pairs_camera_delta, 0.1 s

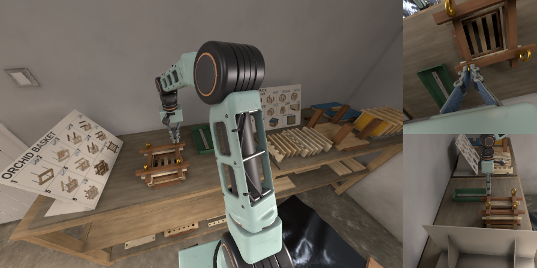R -134 26 697, 0 77 64, -98 13 -16, 5. Base. Camera 630, 0 -77 -64

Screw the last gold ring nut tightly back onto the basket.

position x=+0 y=+1 z=+1 rotation rx=+0.5 ry=+22.3 rz=+18.6 grip=-5 | base forward=+0 left=+0 turn_left=+0.0
